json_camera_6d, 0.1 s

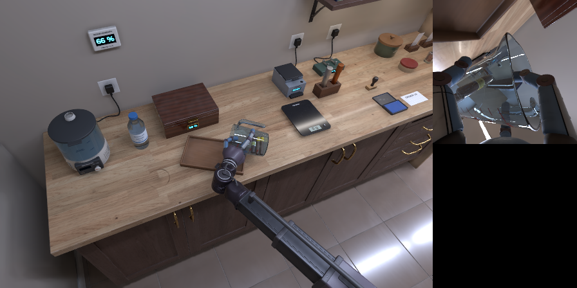R 101 -16 1166, 33 -59 74, -30 -80 -51, 91, tips 0 -70 146, 16 9 141, -61 38 146. Camera 1934, 1 -62 -78
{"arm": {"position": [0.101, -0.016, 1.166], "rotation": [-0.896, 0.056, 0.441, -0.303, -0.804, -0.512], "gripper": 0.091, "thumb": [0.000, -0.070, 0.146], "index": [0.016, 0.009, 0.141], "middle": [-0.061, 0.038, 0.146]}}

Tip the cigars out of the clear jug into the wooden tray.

{"arm": {"position": [0.091, -0.016, 1.176], "rotation": [-0.828, 0.216, 0.518, -0.460, -0.789, -0.407], "gripper": 0.076, "thumb": [0.000, -0.049, 0.148], "index": [0.016, 0.009, 0.141], "middle": [-0.039, 0.012, 0.147]}}
